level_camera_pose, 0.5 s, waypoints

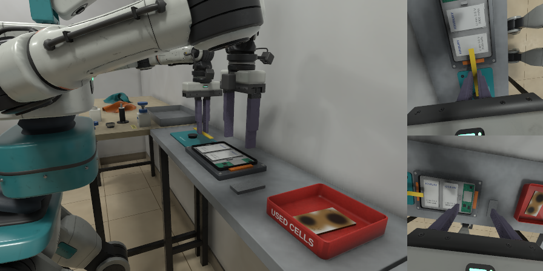R 89 177 597, 0 100 1, 41 1 -91, 92. L -4 218 831, 0 100 0, -91 0 -41, 13. Base. Camera 1100, 0 28 96, 100 0 0
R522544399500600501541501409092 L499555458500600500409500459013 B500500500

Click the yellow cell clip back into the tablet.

R528540373500600499541500409098 L510555434500600500409500459001
